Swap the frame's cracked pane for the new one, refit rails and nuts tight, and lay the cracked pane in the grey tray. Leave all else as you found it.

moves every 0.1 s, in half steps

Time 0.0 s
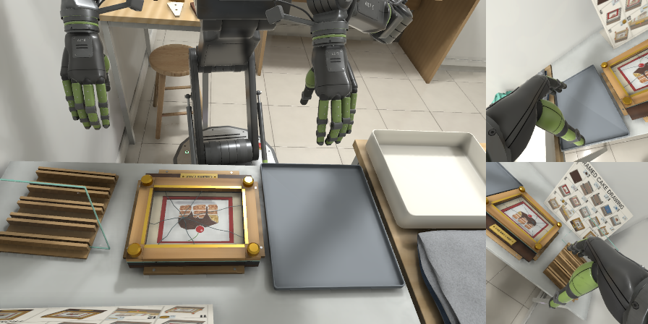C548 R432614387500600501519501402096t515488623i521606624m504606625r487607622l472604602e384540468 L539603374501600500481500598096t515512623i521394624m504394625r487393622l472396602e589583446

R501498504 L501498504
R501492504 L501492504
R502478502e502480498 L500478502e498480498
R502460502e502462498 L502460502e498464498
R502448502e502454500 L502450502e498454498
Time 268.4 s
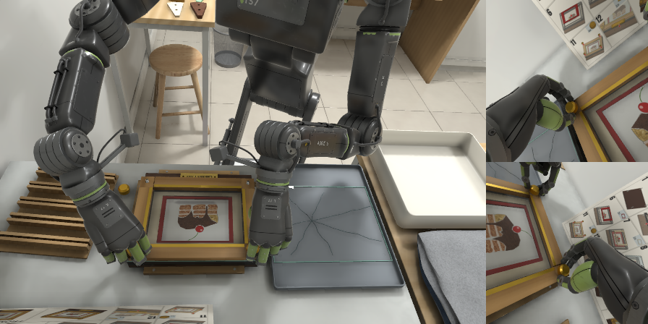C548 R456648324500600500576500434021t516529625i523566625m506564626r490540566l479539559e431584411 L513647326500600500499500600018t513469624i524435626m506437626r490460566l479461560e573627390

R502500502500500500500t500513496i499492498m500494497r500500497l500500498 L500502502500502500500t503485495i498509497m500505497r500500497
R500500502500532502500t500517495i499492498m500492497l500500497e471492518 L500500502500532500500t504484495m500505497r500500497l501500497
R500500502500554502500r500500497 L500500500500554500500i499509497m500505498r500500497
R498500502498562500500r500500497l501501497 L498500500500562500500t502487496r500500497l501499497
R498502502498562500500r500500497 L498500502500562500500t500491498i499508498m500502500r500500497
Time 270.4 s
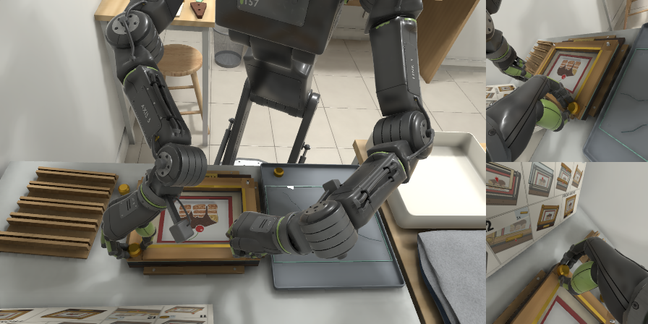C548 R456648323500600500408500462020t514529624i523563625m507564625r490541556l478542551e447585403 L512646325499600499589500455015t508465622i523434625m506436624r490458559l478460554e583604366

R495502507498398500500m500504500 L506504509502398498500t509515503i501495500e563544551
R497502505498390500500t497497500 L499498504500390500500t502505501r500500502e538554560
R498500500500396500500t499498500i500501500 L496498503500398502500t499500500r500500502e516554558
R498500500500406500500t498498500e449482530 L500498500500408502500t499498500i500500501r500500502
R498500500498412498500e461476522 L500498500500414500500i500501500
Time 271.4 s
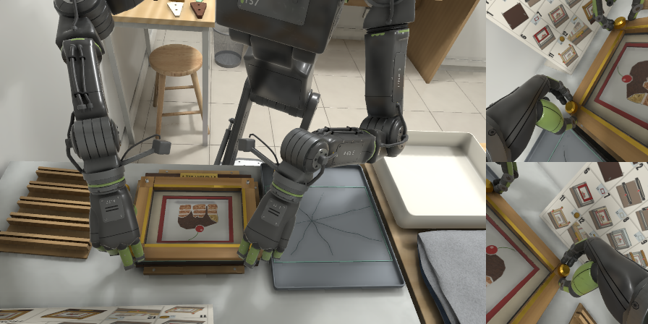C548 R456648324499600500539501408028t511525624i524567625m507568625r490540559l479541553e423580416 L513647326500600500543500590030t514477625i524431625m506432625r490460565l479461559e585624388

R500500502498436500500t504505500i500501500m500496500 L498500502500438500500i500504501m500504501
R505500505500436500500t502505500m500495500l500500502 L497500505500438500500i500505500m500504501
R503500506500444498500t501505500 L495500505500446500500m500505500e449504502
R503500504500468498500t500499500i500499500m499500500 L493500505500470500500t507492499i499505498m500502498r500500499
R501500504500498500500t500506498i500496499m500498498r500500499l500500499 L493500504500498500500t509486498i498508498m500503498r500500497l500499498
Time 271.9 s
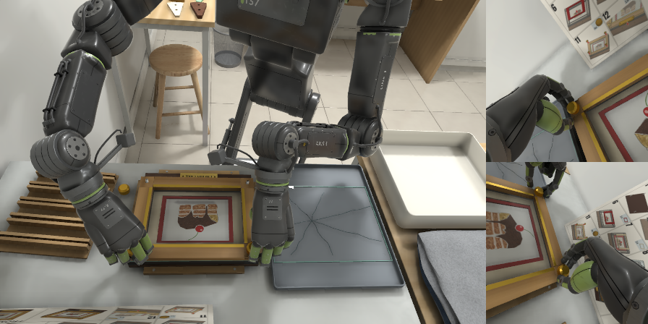C548 R456648324500600500578500437021t516529625i524567625m506563626r490540566l479539560e433583410 L514647326500600499496501600023t506476624i524437626m506438625r490460566l479461559e574627390

R500502502500528502500t500512496i499493498m500495497r500500497l500500497 L493500504502530500500t510481496i498509497m500505497l501500497
R498502502500552500500t501517495i499492498m500493497l501500497e458490527 L493498504502552500500r500500497l501499497
R500500502498562500500r500500497 L493498505500562500500t508486497i499511497m500506498r500500497l501499498
R501500504498562500500r500500497l501501497 L493498505500564502500r500500497l500500498
R501502504498560498500t504515496m499493498e482488510 L493498505500564502500i499513497m500503500r500500497l500500498
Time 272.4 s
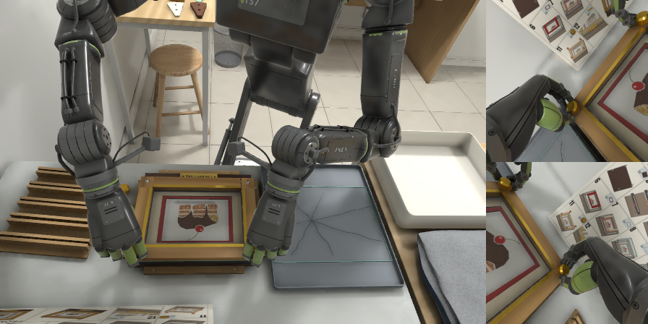C548 R456648324499600500544501410016t513531623i524563624m506562624r490540562l479539556e424579415 L514648325501600499538500593010t511465623i524436626m506444622r490460561l479460555e584624387

R501502504500560498500r500500497l500500498e493508507 L493498507502562502500i498514496r500500497l500500498
R499502504500560500500r500501497l500500498 L490500510502562502500
R499504504500564500500 L488500513502568502500t503492497i499513496m500499500r500499497l500499498
R499504504498576500500 L489500514502580502500t503494498i500512496
R499504504498586500500t506515496r500501498l500501498 L487500517504590501500t503498500i501511497m500498501
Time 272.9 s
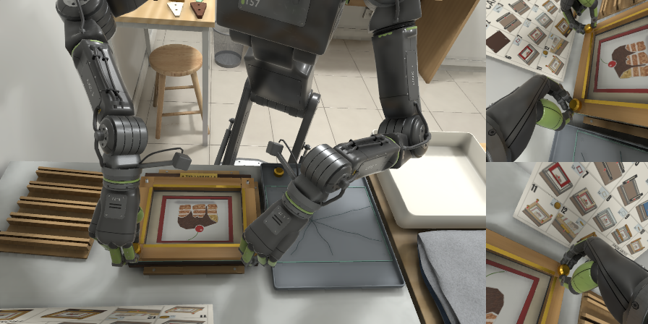C548 R456648324500600501485501401016t512531624i523563624m506562625r490541558l479540553e424581415 L514647323501600498583500555006t514461621i521435626m506445622r490459557l479459552e594617380

R499504504498594500500 L488500521504598499500r499499499l500499499
R499504504498602500500 L489500527506606499500t501497499i502511497m500501500
R499504506498606500500r499501499l500501499 L488500531508610500500t499507503i503504499m500495502r500501510l501502508
R499504506498602502500t508516496e606508451 L489500537508608500500i504505499
R501504506498594502500t511516496r500501499 L492500540508602500500i505503499
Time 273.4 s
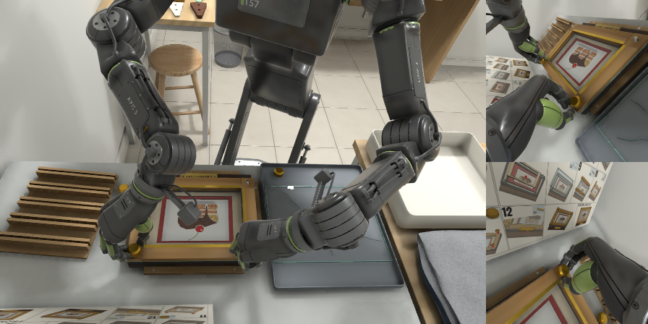C548 R456648324501600501417501444015t509531623i524562624m505560624r490542556l478541551e442585405 L513647321501600498598499478007t515463623i519439625m506442624r490460562l479460556e585605367

R499504506498562502500 L504502520504566499500r500500502l500500502
R499506504t511515495i498493498m500497498 L505502507502528500500i502506498
L504500501t505496499
Rt507513496i498492498m501498499 Li501506499m501501500
Lt503495499m501502500
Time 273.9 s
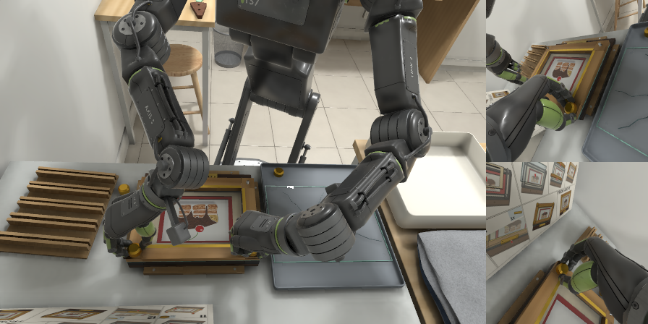C548 R456648324500600500403500476014t514532624i524564625m506559624r490543556l478542551e453585402 L512647326500600499582500442017t515470625i526438625m506438625r490460566l479461560e579602364

L502500502t502495499i499506499
R498498502500500500500 L500498502500500500500t502494498
Li498505498m500502499
Lt502493498i498505498m500502499
Lt501493498
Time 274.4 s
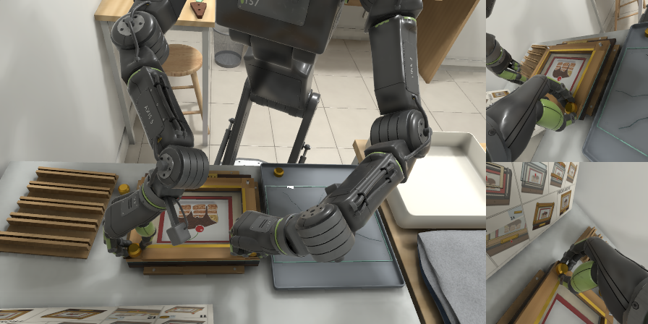C548 R456648325500600500403500476014t515532624i524565625m506559624r490543556l478542551e452585402 L512647325500600500582500442016t516470625i526438625m506438625r490460566l479461560e579602364

Lt501492498i498506498m500503499
Rt503507498i499496499m500499500 Lt501503499i497495499m500492500
Rt499500500i500499500m500499500 Lt501504498i497494498m500490499
Rt500498500i500502500m500502500 Lt501505499i497494499m500490500
Rt500496500i500504500m500504500 Lt499505500i498495499m500496500
R500500500t501493500i500507500m500510500r500499502l500499501 Lt499504501i500497501m500500501
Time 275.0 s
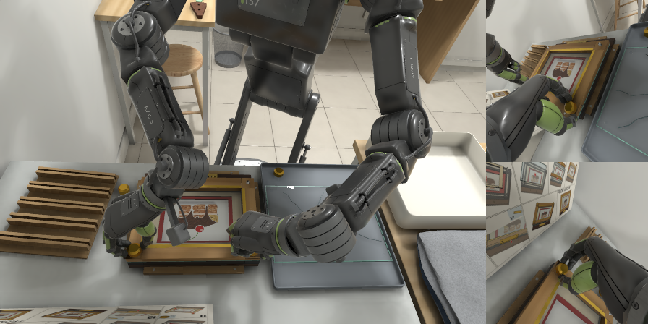C548 R456648325500600501403500476020t515530623i524568625m506562624r490543556l478542551e452585402 L512647325500600500582500442031t516475623i522430624m506428625r490460566l479461560e579602364

Rt501491501m500511501r500497503l501498505 Lt499502501m500502500
Rt501490501i499501500m500507501r500498506l500499504 L498498502i501500501
Rt501491501m500502501r500499504l501498504
R500500498498476500500t500492501l500499504 L498498502500476500500
R499500494496434501500t500493501r500500502l501500504 L500498502500434500500
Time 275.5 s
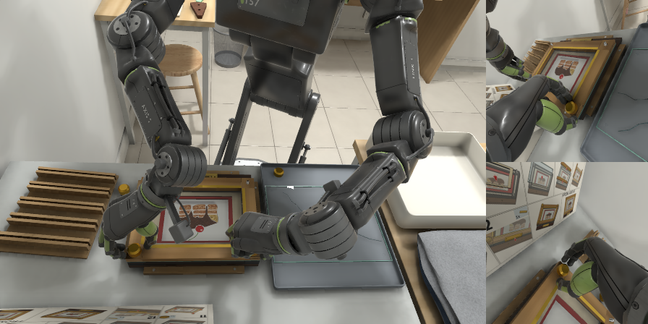C548 R456648323500600500407500463033t516522624i523570625m506570625r490540562l478539557e450585402 L512647325500600500589499454032t515477624i523430625m506430625r490460566l479461560e581603365

R495502495496406501500t500507501i500492500m500495500r500500504l500500503 L503500504500404500500t500491500i501508500m500505500
R496502501498394500500t499511500i500490500e405494547 L501500506500396500500i500510500e556550554
R497502505498402500500i500496500m500495500 L501500504498406502500t500496500i500504500m500505500e531550555
R494504503498444500500t497505500i500497500m500495500 L500500500498444502500t500497500i500499500m500505500
Rt497500500i500500501m500499500 Lt500495499i499504499m500503499
